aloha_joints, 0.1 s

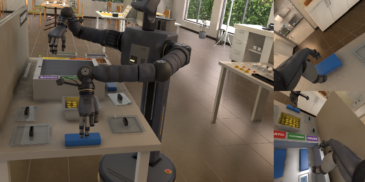R joints 110 99 -78 130 -82 81 -162, 371 -369 219, 0 0 -100, 96 26 0, 66, tips 15 6 124, 24 87 125, 6 88 125, -10 40 66, -22 39 60. L joints 87 16 -93 65 53 -92 100, 687 146 41, -1 0 -100, -65 -76 1, 66, tips 15 -6 124, 24 -87 125, 6 -87 126, -10 -40 66, -21 -39 60. Torso joints 597. Base. Camera 1393 837 576, -79 -51 -34, -57 82 9
[1.521, 0.280, -1.623, 1.136, 0.925, -1.604, 1.737, 0.69, 0.015, -0.006, 0.124, 0.024, -0.087, 0.125, 0.006, -0.087, 0.126, -0.010, -0.040, 0.066, -0.021, -0.039, 0.060, 1.915, 1.729, -1.353, 2.270, -1.440, 1.414, -2.828, 0.69, 0.015, 0.006, 0.124, 0.024, 0.087, 0.125, 0.006, 0.088, 0.125, -0.010, 0.040, 0.066, -0.022, 0.039, 0.060, 0.597, 0.000, 0.000, 0.000]

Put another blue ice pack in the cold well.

[1.509, 0.278, -1.626, 1.137, 0.912, -1.592, 1.745, 0.68, 0.015, -0.006, 0.124, 0.024, -0.087, 0.125, 0.006, -0.087, 0.126, -0.010, -0.040, 0.065, -0.021, -0.039, 0.060, 1.914, 1.729, -1.354, 2.270, -1.439, 1.413, -2.829, 0.69, 0.015, 0.006, 0.124, 0.024, 0.087, 0.125, 0.006, 0.087, 0.125, -0.010, 0.040, 0.066, -0.022, 0.039, 0.060, 0.597, 0.000, 0.000, 0.000]
